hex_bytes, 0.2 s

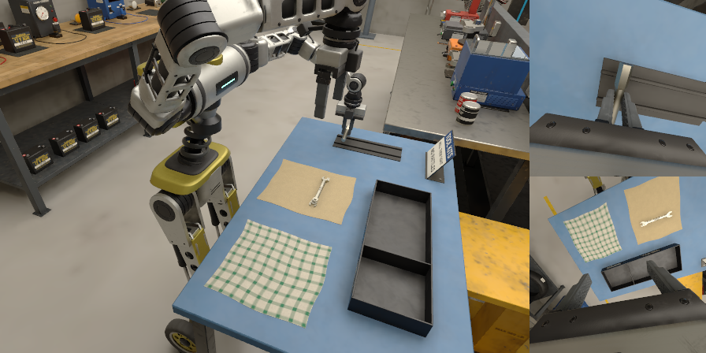R 149 295 667, 0 100 0, 49 0 87, 98. L 365 669 1229, 1 100 0, 93 0 -36, 15. Base. Camera 719, 2 60 80, 100 -4 0

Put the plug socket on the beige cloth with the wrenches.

7CF80F9598077FF9B62C36AA7D36F5800800800FF8800800800
